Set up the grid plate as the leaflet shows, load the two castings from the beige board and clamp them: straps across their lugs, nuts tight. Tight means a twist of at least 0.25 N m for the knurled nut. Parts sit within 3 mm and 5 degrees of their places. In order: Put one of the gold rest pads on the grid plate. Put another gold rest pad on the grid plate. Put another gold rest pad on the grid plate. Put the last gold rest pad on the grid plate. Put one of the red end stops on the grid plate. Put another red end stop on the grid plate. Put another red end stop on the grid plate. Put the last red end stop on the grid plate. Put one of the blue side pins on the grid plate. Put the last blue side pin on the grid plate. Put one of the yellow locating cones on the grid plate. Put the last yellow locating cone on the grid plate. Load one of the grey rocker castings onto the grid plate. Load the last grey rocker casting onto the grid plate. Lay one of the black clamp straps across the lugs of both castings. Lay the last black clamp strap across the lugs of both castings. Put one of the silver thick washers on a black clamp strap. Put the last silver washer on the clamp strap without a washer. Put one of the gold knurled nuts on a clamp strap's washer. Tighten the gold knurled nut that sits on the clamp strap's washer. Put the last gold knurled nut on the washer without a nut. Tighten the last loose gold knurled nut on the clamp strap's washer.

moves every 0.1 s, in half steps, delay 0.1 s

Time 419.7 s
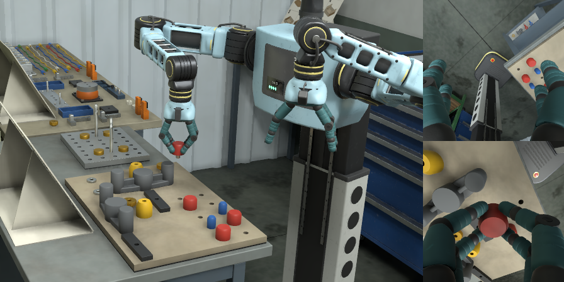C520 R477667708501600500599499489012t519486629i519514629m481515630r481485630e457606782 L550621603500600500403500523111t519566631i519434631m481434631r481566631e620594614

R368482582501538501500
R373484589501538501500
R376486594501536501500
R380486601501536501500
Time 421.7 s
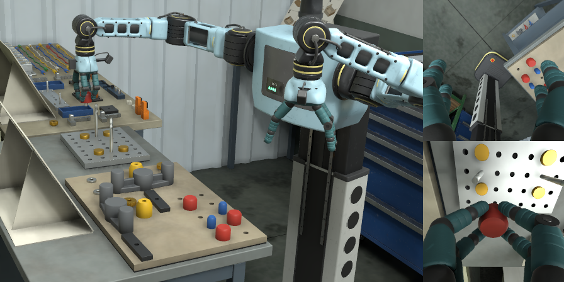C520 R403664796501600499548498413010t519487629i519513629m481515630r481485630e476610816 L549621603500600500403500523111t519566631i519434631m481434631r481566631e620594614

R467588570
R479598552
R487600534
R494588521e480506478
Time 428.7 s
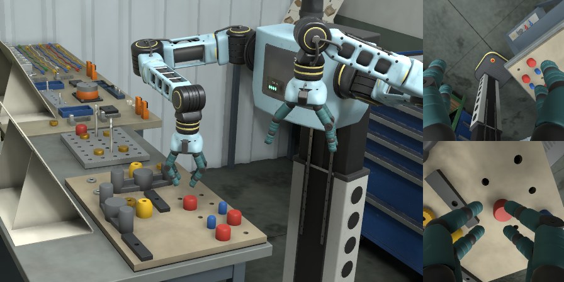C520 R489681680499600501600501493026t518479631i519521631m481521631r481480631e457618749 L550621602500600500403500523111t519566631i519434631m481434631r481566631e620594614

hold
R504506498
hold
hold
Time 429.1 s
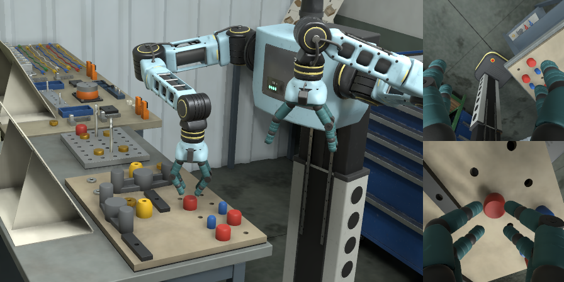C520 R492685677500600500600500494026t518479631i519521631m481521631r481480631e459619745 L550621602500600500403500523111t519566631i519434631m481434631r481566631e620594614

hold
hold
R500500503
R499500504
R497502506
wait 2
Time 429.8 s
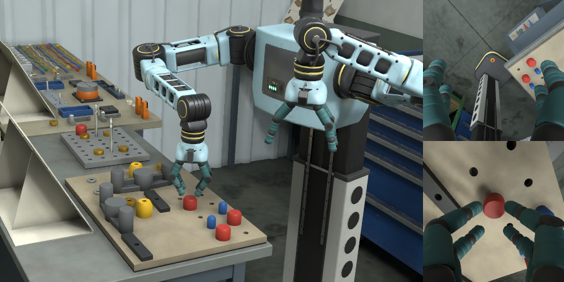C520 R491685677500600500600500494026t518479631i519521631m481521631r481480631e459620745 L550621602500600500403500523111t519566631i519434631m481434631r481566631e620594614

hold
hold
R503520506t500498500i500502500m500502500r500497500
R504538507
R504552507i500502500r500498500
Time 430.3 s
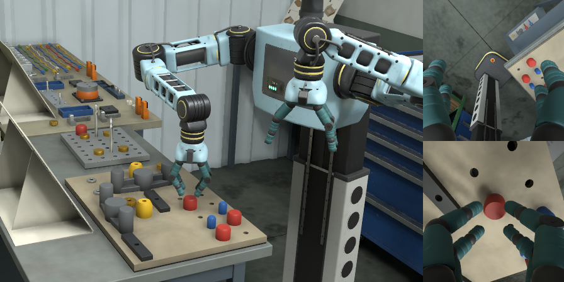C520 R492687677500600500600500494027t518478631i519522631m481522631r481478631e459621745 L550621602500600500403500523111t519566631i519434631m481434631r481566631e620594614

R502550504
R502536504
R500520503
hold
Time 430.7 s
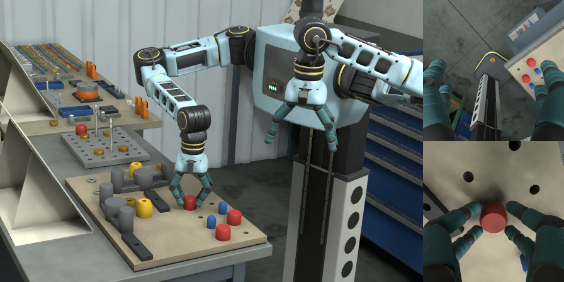C520 R492694677500600500600500494030t518477631i519523631m481523631r481477631e459624745 L550621602500600500403500523111t519566631i519434631m481434631r481566631e620594614

hold
hold
hold
Rt500511500i500488500m500489500r500512500
R500500503500502500500
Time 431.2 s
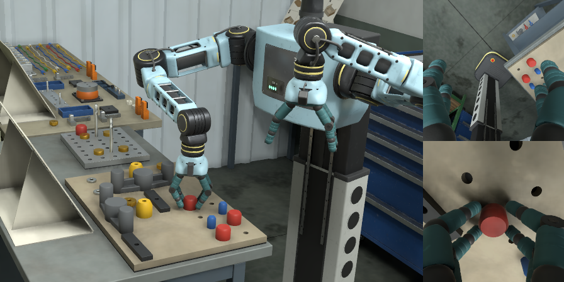C520 R492695677500600500600500494029t518478631i519523631m481523631r481477631e460624745 L550621602500600500403500523111t519566631i519434631m481434631r481566631e620594614

Rt500502499i500497499m500498499r500503499
Rt500504497i500493496m500491496r500509495
Rt500510495i500484492m500482492r500518491
Rt500514494i500479490m500477490r500523489
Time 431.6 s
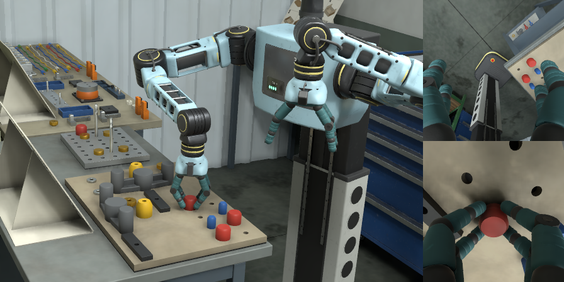C520 R492695677500600500600500493015t518484630i519515630m481517630r481484631e460624745 L550621602500600500403500523111t519566631i519434631m481434631r481566631e620594614

hold
R500494503
R500484503
R500470503499498499500
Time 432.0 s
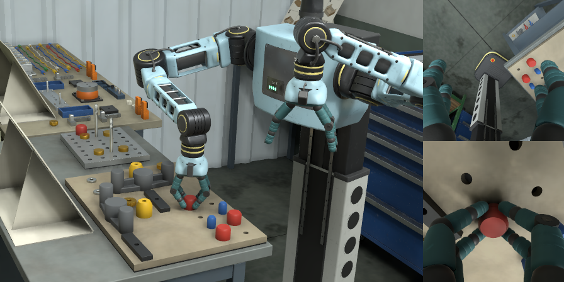C520 R492695677500600500600500493011t519487629i519514630m481515630r481485630e460624745 L550621602500600500403500523111t519566631i519434631m481434631r481566631e620594614

R499460504
R496452507
R482442522500502500500
R466436542500504500500
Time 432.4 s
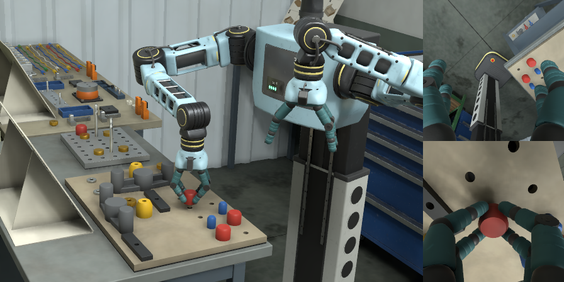C520 R491689678500600500600500494011t519487629i519514630m481515630r481485630e458621747 L550621602500600500403500523111t519566631i519434631m481434631r481566631e620594614

R443436570500512500500
R422442592500518500500
R410452608501524501500
R405460616501528501500
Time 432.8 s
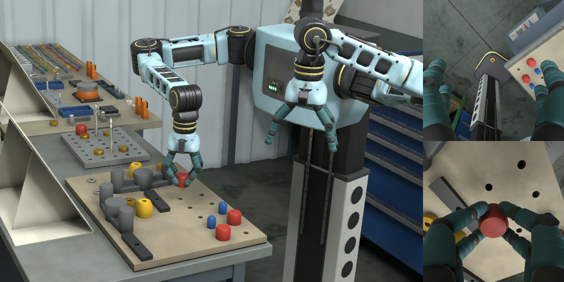C520 R483680688500600499599500488011t519487629i519514630m481515630r481485630e455616762 L550621602500600500403500523111t519566631i519434631m481434631r481566631e620594614

R403464620503530500500e507472638
R405466622501530499500
R408468625501530499500
R411468627501532501500
